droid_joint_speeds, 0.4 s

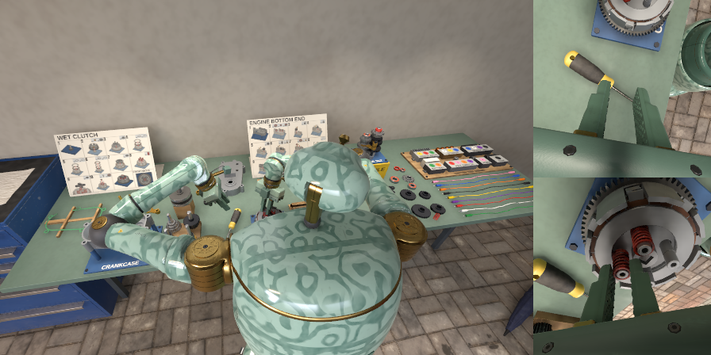R joints 100 9 -100 89 -96 84 -84, 420 58 90, -24 23 -94, -71 -71 0, 17. L joints 89 67 -72 124 133 -94 -5, 402 212 172, 1 -41 -91, -100 0 0, 25. Torso joints 303. Base. Camera -240 147 865, 74 -11 -67, -15 -99 -1

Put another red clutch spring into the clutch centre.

[-0.01, 0.00, -0.01, -0.01, 0.00, 0.00, -0.01, 1.00, 0.00, 0.00, 0.00, 0.00, 0.00, 0.00, 0.00, 0.77, 0.000, 0.000, 0.000, 0.000]
